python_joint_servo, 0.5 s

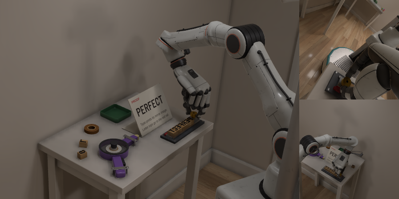R joints -4 44 72 -54 126 117, 598 -16 54, -3 3 -100, -92 -38 2, 11, tips 21 44 176, 22 88 178, 9 64 89, -15 61 80, -31 59 72. Torso joints 418. Camera -776 1041 993, 76 -47 -46, -50 -87 6
arm.servo_j([-0.070, 0.768, 1.249, -0.947, 2.204, 2.048])
arm.gripper.move(0.011)
arm.move_thumb(0.021, 0.044, 0.176)
arm.move_index(0.022, 0.088, 0.178)
arm.move_middle(0.009, 0.064, 0.089)
arm.move_ring(-0.015, 0.061, 0.080)
arm.move_little(-0.031, 0.059, 0.072)
torso.move(0.418)

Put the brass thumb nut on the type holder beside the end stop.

arm.servo_j([-0.079, 0.742, 1.290, -0.921, 2.139, 2.116])
arm.gripper.move(0.016)
arm.move_thumb(0.022, 0.040, 0.176)
arm.move_index(0.022, 0.092, 0.178)
arm.move_ring(-0.015, 0.061, 0.079)
arm.move_little(-0.031, 0.059, 0.073)
